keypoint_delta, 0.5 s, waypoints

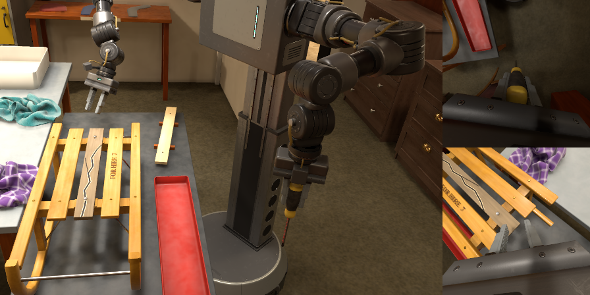R -398 748 1368, -26 82 -51, -90 -1 44, 34. L 215 608 754, 0 100 0, 98 0 -21, 29. Base. Camera 1744, 5 54 84, 100 -8 0

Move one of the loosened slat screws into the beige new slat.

R500500501500500500500500500 L498499500473500507529500495 B500500580
